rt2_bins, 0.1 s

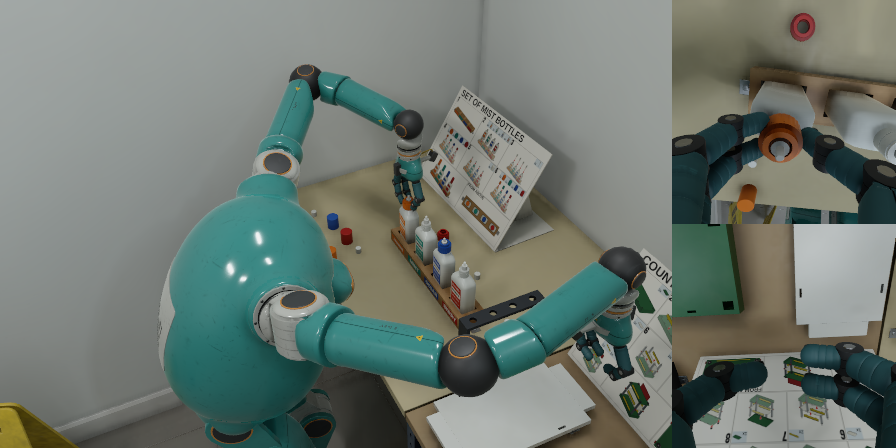R 586 -359 1033, 1 -1 -100, -21 98 -1, 22, tips 0 -20 129, 12 19 131, -12 19 130. L 405 324 933, 0 0 -100, 29 -96 0, 22, tips 0 19 145, 12 -19 146, -12 -21 146. Base. Camera 52 -1117 2078, 8 77 -63, 98 -17 -8

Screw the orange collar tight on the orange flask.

0 128 128 128 128 128 128 210 128 128 128 128 128 128 128 128 128 128 128 128 128 128 84 240 128 128 128 128 128 128 128 128 128 128 128 128
